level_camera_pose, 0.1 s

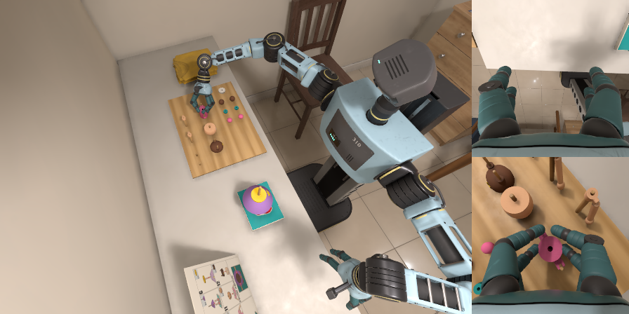R -183 880 712, -15 81 -57, -97 0 26, 7, tips 19 -15 127, 19 8 126, -19 24 130, -19 -25 130. L 283 734 -7, 0 100 0, -39 0 92, 112, tips 19 66 131, 19 -66 131, -19 -66 131, -19 66 131. Base. Camera 945, -2 89 46, 100 2 0
R454720428485581443403500526007t500500500i500500500m500500500r500500500 L571684248500600500461500592112t500500500i500500500m500500500r500500500 B500500500

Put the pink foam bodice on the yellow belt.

R454720428485581443403500526034t500490504i500516506m500501500r500500501
